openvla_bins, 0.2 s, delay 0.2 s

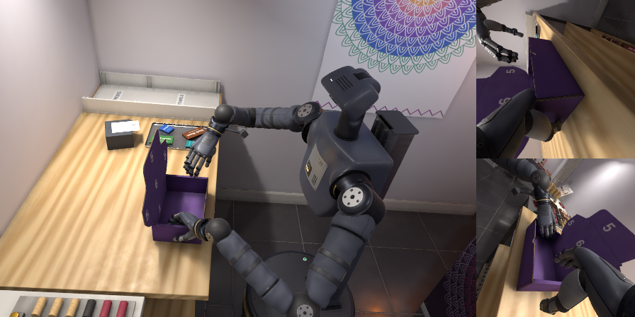R -137 41 1316, -29 81 51, -41 38 -83, 79, tips 15 -1 124, 21 94 126, 4 94 125, -13 95 121, -28 96 107. L -203 259 1176, -74 57 36, 11 63 -77, 8, tips 14 -40 122, 21 -62 127, 4 -64 128, -12 -66 122, -28 -66 109. Base. Camera 1834, 9 -78 -62

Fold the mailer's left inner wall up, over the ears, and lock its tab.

128 128 128 128 128 128 212 128 128 128 128 128 128 128 128 128 128 128 128 128 128 128 128 128 128 128 128 128 100 128 142 129 128 119 128 128 120 128 128 120 128 129 121 128 128 128 128
